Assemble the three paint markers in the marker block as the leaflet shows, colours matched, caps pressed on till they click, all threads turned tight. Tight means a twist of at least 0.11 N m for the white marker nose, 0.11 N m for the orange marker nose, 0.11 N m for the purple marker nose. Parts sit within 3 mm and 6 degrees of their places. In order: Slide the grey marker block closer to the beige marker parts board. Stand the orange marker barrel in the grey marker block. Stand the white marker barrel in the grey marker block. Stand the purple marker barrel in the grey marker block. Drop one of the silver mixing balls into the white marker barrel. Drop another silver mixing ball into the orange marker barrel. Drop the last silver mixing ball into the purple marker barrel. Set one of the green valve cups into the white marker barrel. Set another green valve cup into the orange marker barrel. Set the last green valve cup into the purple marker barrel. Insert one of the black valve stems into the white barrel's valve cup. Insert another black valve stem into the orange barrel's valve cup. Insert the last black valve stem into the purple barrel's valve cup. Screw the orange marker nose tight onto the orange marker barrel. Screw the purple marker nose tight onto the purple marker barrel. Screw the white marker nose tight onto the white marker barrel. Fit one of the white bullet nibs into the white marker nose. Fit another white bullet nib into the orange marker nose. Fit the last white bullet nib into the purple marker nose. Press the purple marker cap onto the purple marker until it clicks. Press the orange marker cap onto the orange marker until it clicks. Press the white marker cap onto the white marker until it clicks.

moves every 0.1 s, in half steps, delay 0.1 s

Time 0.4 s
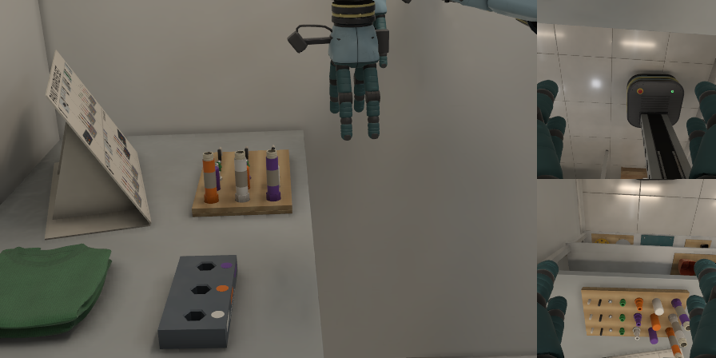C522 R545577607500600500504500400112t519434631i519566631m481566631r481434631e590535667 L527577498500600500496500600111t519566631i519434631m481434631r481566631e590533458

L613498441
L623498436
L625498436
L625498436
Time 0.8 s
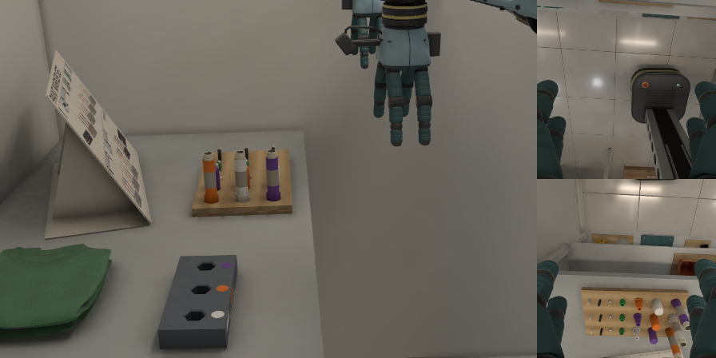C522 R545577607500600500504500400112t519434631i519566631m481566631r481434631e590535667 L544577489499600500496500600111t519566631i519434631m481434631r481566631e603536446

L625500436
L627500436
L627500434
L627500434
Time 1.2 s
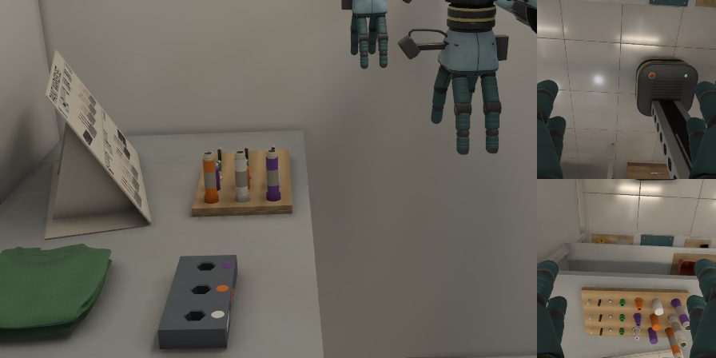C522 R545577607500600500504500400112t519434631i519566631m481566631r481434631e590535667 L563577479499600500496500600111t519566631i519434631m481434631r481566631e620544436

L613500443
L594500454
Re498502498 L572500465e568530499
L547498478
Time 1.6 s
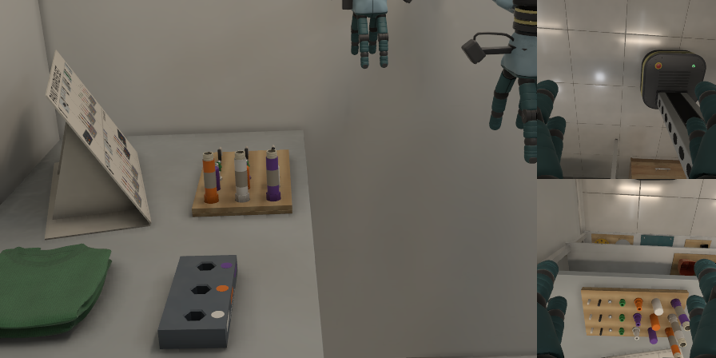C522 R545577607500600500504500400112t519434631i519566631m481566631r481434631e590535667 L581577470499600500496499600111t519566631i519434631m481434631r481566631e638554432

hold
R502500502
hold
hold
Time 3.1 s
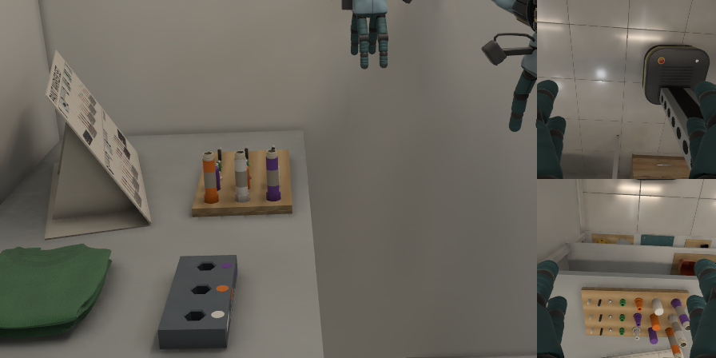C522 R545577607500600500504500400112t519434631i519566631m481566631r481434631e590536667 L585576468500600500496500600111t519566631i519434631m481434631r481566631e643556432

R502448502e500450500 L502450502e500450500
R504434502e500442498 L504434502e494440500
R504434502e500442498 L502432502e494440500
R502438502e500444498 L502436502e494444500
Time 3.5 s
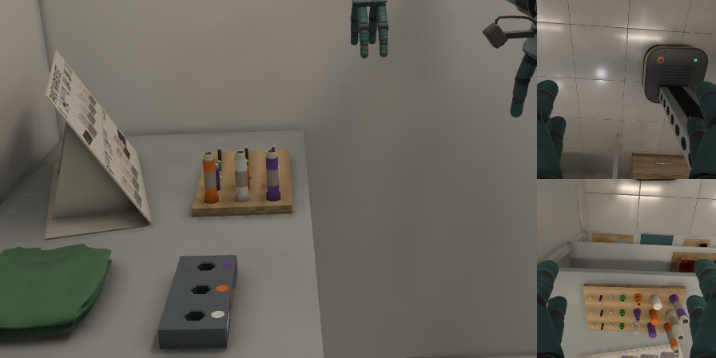C522 R545570607500600500504500400112t519434631i519566631m481566631r481434631e590529667 L585570468500600500496500600111t519566631i519434631m481434631r481566631e643550432

R502446500e498448498 L502446502e498448500
R502448500e498448498 L502448502e498448500
R502448500e498448500 L502448502e500448500
R502444502e500444500 L502444502e498444500
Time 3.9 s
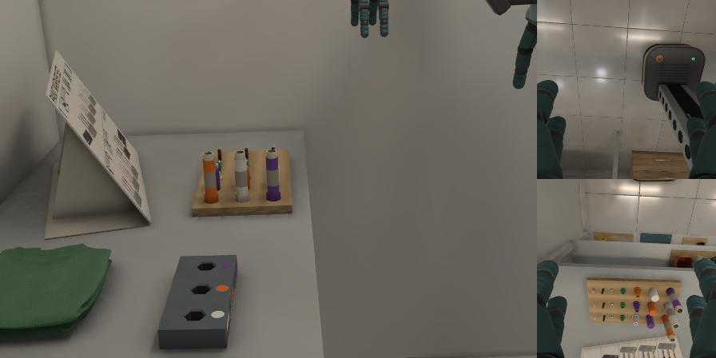C522 R545561607500600500504500400112t519434631i519566631m481566631r481434631e590521667 L585560468500600500496500600111t519566631i519434631m481434631r481566631e643541432

R502442502e500444500 L502442502e498444500
R502444502e500444500 L502444502e500444500
R502452502e498446500 L502452500e502446500
R502464502e498456502 L502464500e506454500
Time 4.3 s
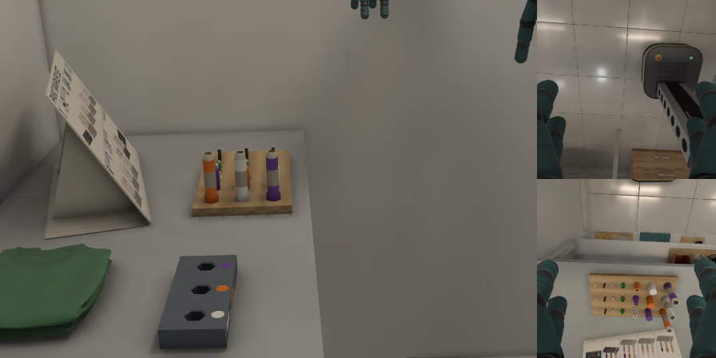C522 R545552607500600500504500400112t519434631i519566631m481566631r481434631e590512667 L585552468500600500496500600111t519566631i519434631m481434631r481566631e643532432

hold
hold
hold
hold
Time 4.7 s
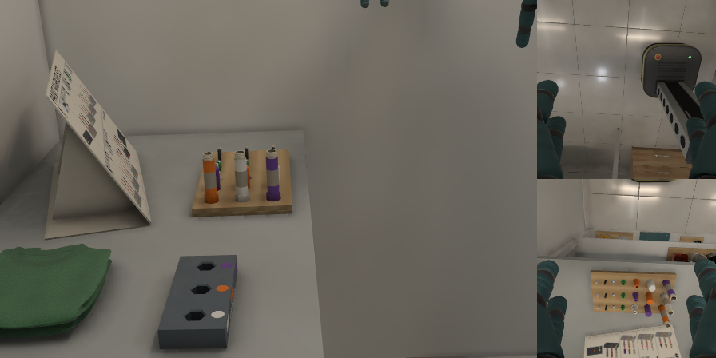C522 R545548607500600500504500400112t519434631i519566631m481566631r481434631e590506667 L585548467500600500496500600111t519566631i519434631m481434631r481566631e644527432

hold
B502503500
B506509499
B512516499
B517524498
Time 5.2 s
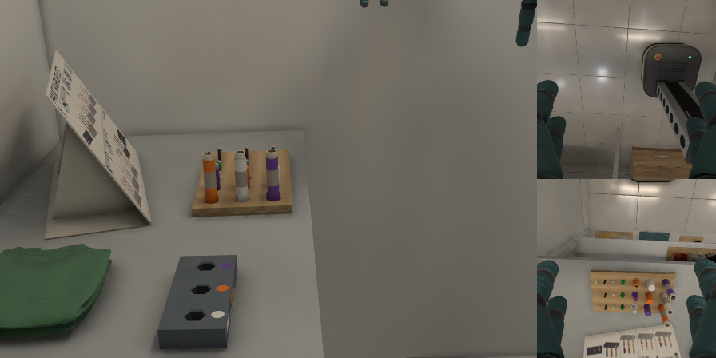C522 R544548606500600500504500400112t519434631i519566631m481566631r481434631e589506666 L584547467500600500496500600111t519566631i519434631m481434631r481566631e643527431

B522531498
B527538497
B531544496
B534549496
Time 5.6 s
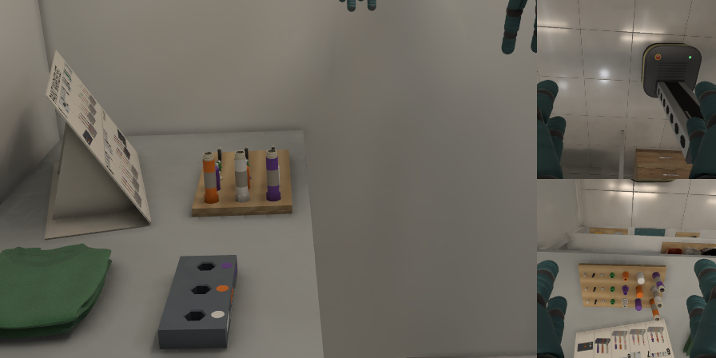C522 R536548594500600500504500400112t519434631i519566631m481566631r481434631e581506654 L575547454500600500496500600111t519566631i519434631m481434631r481566631e634526419

B537553496
B540556496
B542558495
B543559495
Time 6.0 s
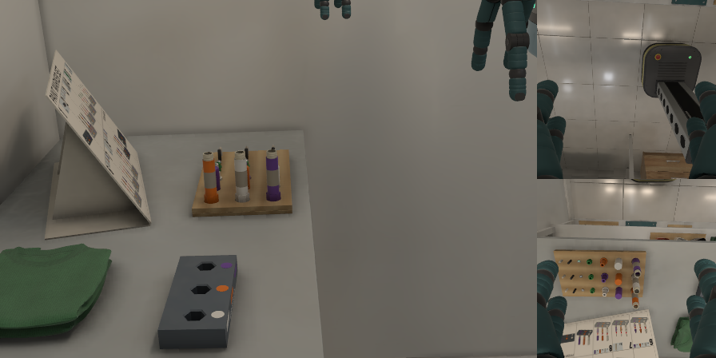C522 R522548574500600500502500400112t519434631i519566631m481566631r481434631e568506633 L560547433500600500498500600111t519566631i519434631m481434631r481566631e617526397

B542560495
B542559495
B540557496
B539554496
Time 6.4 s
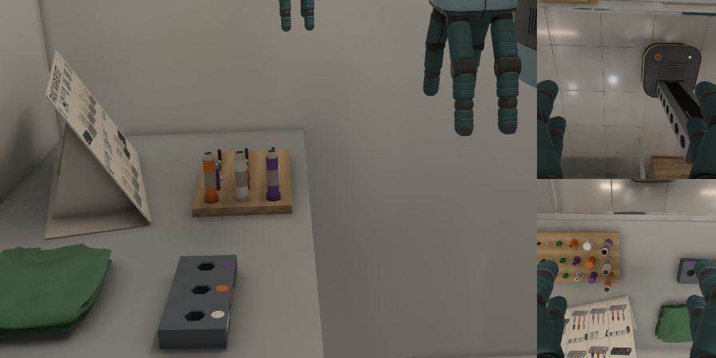C522 R506548550500600500501500400112t519434631i519566631m481566631r481434631e553506609 L541547409500600500499500600111t519566631i519434631m481434631r481566631e599527372

B536551496
B533546496
B528541497
B524534497
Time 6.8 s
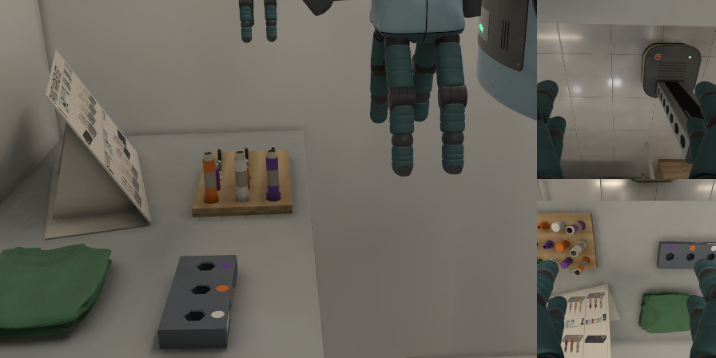C522 R491548529500600500500500400112t519434631i519566631m481566631r481434631e539506588 L525548388500600500500500600111t519566631i519434631m481434631r481566631e582527351

B519527498
B514520498
R505500506 B509513499
hold
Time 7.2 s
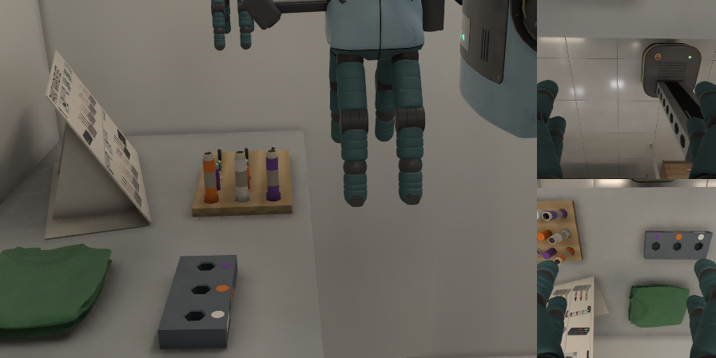C522 R483548518500600500499500400112t519434631i519566631m481566631r481434631e532507577 L516548377500600500501500600111t519566631i519434631m481434631r481566631e573527339

hold
hold
hold
hold
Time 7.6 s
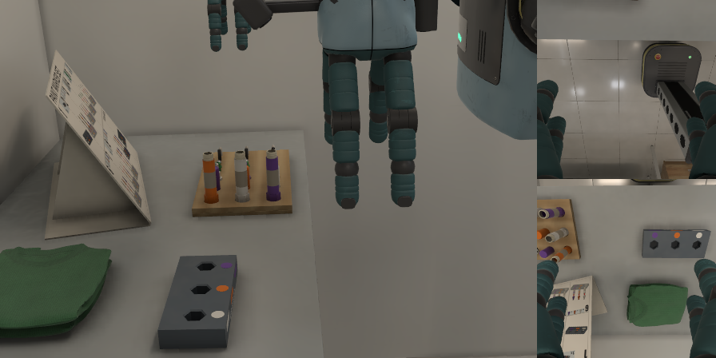C522 R483548517500600500499500400112t519434631i519566631m481566631r481434631e531506575 L516547376500600500501500600111t519566631i519434631m481434631r481566631e572527338

hold
hold
hold
hold
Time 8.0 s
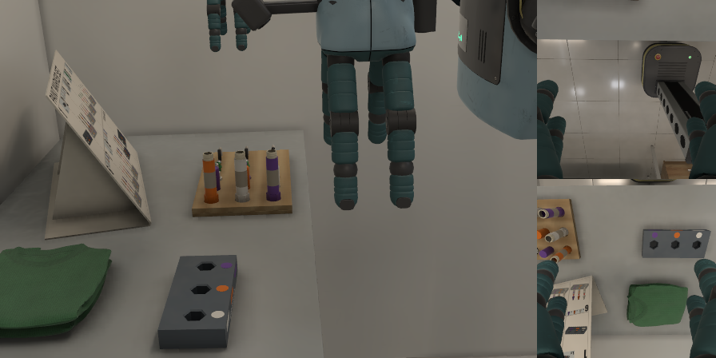C522 R482548517500600500499500400112t519434631i519566631m481566631r481434631e531506575 L515547376500600500501500600111t519566631i519434631m481434631r481566631e572526338

R502500502
R496510496500492500500
R480532484502474500500
R464564465504450500500
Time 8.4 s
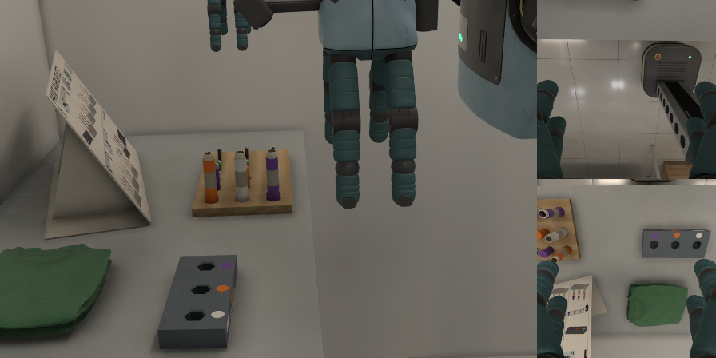C522 R482548517500600500500500400112t519434631i519566631m481566631r481434631e531507575 L515547376500600500501500600111t519566631i519434631m481434631r481566631e572527338

R448604443504422500500
R440642424504394498500e421560434
R444676403502372498500e416582420
R459696388500360498500e419604410
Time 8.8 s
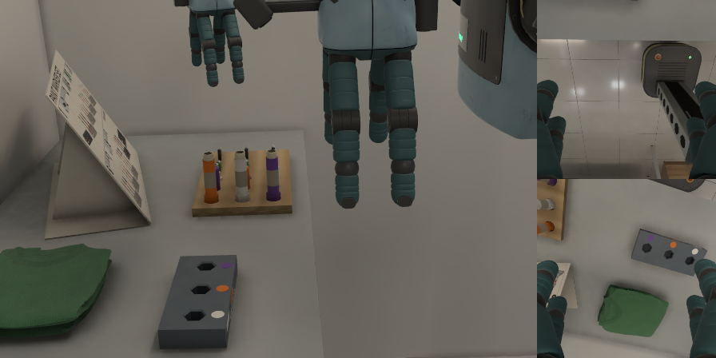C522 R475562510501600502534502406112t519434631i519566631m481566631r481434631e522511568 L515547376500600500501500600111t519566631i519434631m481434631r481566631e572527338

R480702379496356500500e432612406 Le500498500
R502692379494362501500e451612412
R517666390492380503500e468600423
R523628411492406503500e482582438
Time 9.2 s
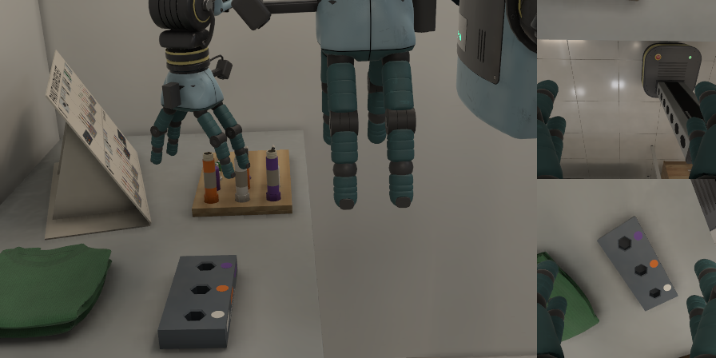C522 R470593492502600503589500455112t519434631i519566631m481566631r481434631e510527554 L515547376500600500501500600111t519566631i519434631m481434631r481566631e572526338

R520582442492438503500
R513542471
R507516489496486502500
hold
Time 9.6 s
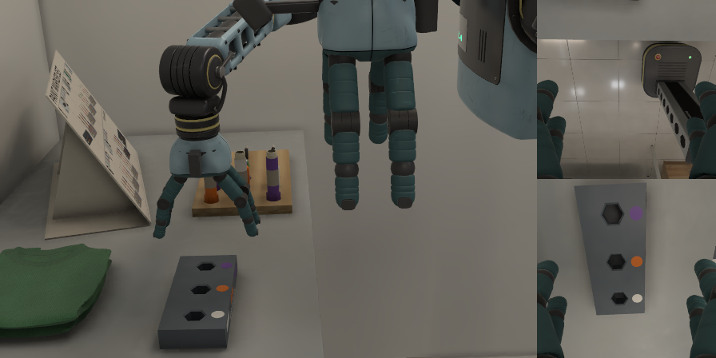C522 R472609480501600501600499496112t519434631i519566631m481566631r481434631e508537546 L515547375500600500501500600111t519566631i519434631m481434631r481566631e572526338

hold
hold
hold
hold
R504498502
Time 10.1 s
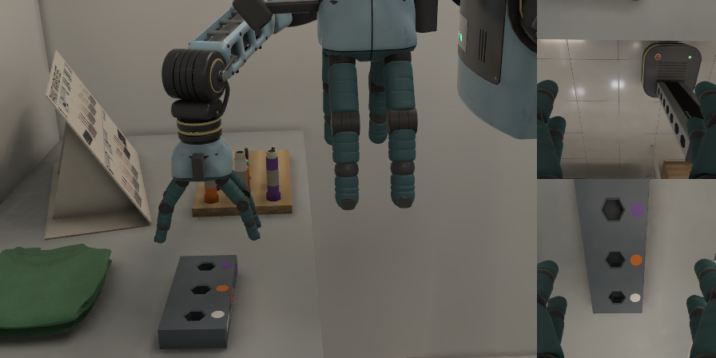C522 R472610480500600500600500498112t519434631i519566631m481566631r481434631e508538546 L515547376500600500501500600111t519566631i519434631m481434631r481566631e572526338

R504498504
hold
hold
hold
R496510498
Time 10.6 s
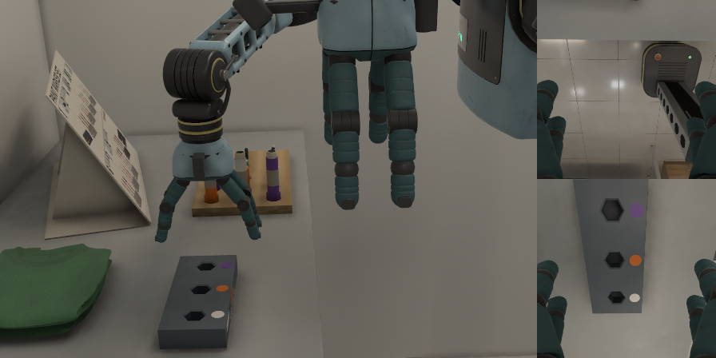C522 R473610480500600500600500498112t519434631i519566631m481566631r481434631e508538546 L515547376500600500501500600111t519566631i519434631m481434631r481566631e572526338

R489522495
R483542492500500502500
R479558492
R481574494
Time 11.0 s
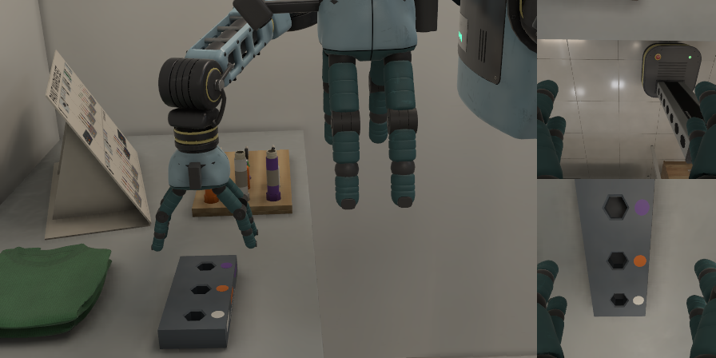C522 R471614479500600500600500498112t519434631i519566631m481566631r481434631e508539544 L515547376500600500501500600111t519566631i519434631m481434631r481566631e572526338

R487584495
R494586497
R498582500
R500574502
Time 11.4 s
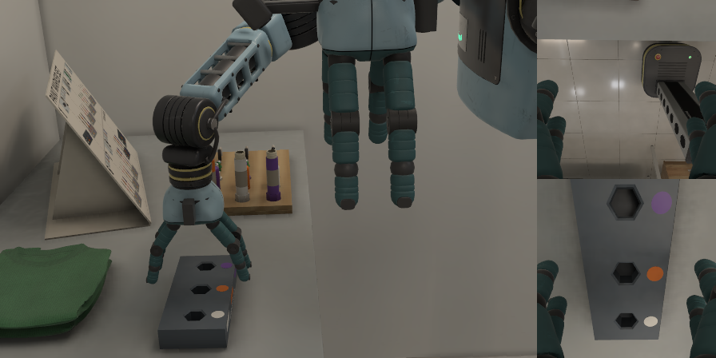C522 R468627478500600500600500498112t519434631i519566631m481566631r481434631e508545539 L515547376500600500501500600111t519566631i519434631m481434631r481566631e572526338

R502562502
R502540502
R502522502
hold
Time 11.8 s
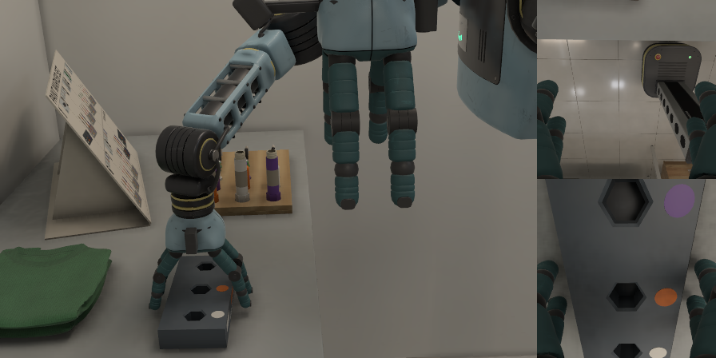C522 R468636478500600500600500498112t519434631i519566631m481566631r481434631e509550536 L515547376500600500501500600111t519566631i519434631m481434631r481566631e572526338

hold
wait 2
Rt500512500i500488500m500488500r500512500
hold
Rt500511500i500489500m500489500r500511500
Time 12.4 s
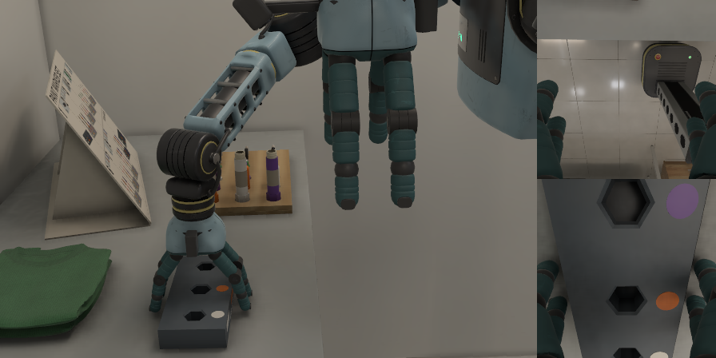C522 R468637478500600500600500498111t519437632i519564632m481564632r481436632e509551535 L515547376500600500501500600111t519566631i519434631m481434631r481566631e572526338

Rt500510499i500490499m500490499r500510499
Rt500511500i500489500m500489500r500510500
Rt500501500i500499500m500499500r500501500
Rt500513501i500479501m500479501r500520501
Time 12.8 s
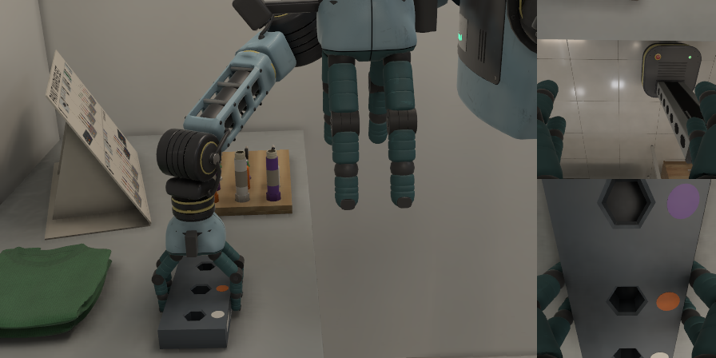C522 R468637478500600500600500498087t519449631i519552631m481552631r481449631e509551535 L515547376500600500501500600111t519566631i519434631m481434631r481566631e572526338

Rt500528498i500457495m500457495r500542495
Rt500540494i500441485m500441485r500558485
hold
R502496502
R504492502
R508488503
R519488506
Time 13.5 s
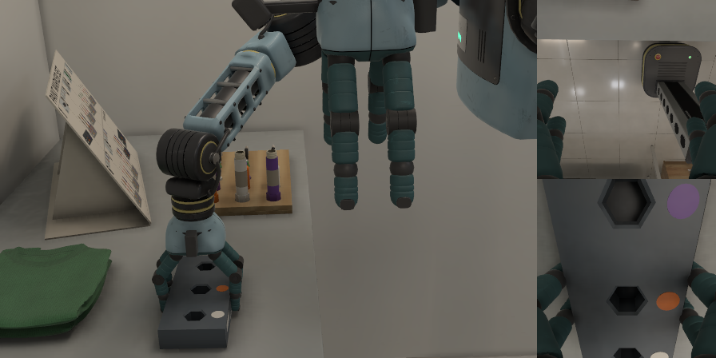C522 R468637478500600500600500498083t519451631i519550631m481550631r481451631e509551535 L515547376500600500501500600111t519566631i519434631m481434631r481566631e572526338

R527488509
R537488512
R539486512
hold
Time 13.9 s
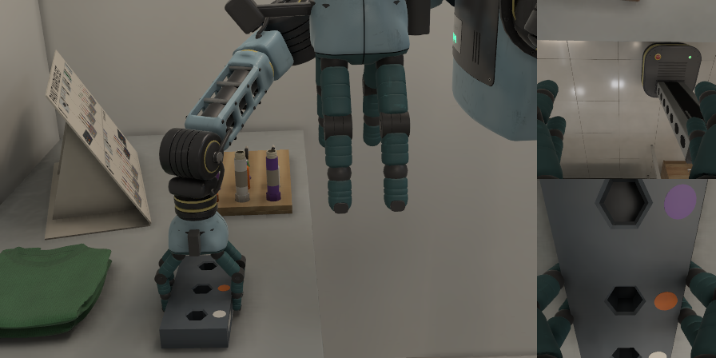C522 R470637478500600500600500498083t519449630i519548632m481548632r481449631e509550538 L514548375501600500501500600111t519566631i519434631m481434631r481566631e572527338

R527488509
hold
hold
hold
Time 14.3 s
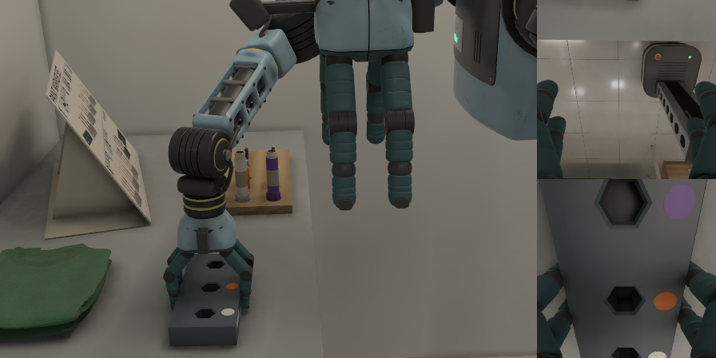C522 R472637479500600500600500497083t519449630i519548632m481548632r481449631e510550540 L515547376501600500501500600111t519566631i519434631m481434631r481566631e573527338

B500499500
B499492500
B499479500
B498463500
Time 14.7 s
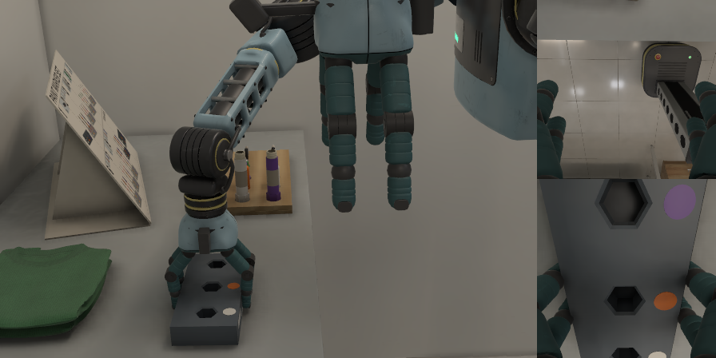C522 R473637480500600500600500498083t518449630i519548632m481548632r481449631e510550541 L515548376501600501501499600111t519566631i519434631m481434631r481566631e573527339

B497450500
R503488532 B496442499
B496438499
B496440499
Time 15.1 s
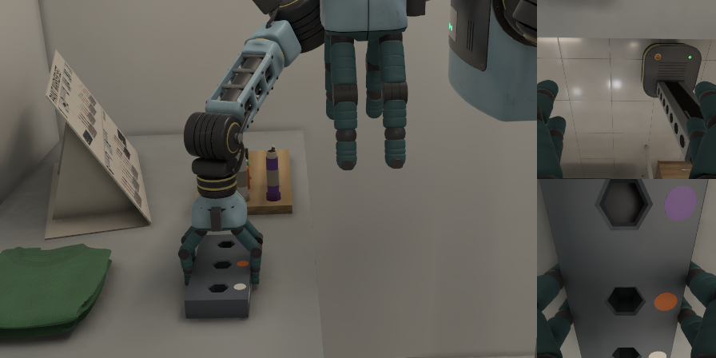C522 R476636500500600499600500498083t518449630i519548632m481548632r481449631e511550559 L517547398500600500501500600111t519566631i519434631m481434631r481566631e573526357

B496447500
B497458500
B498472500
hold
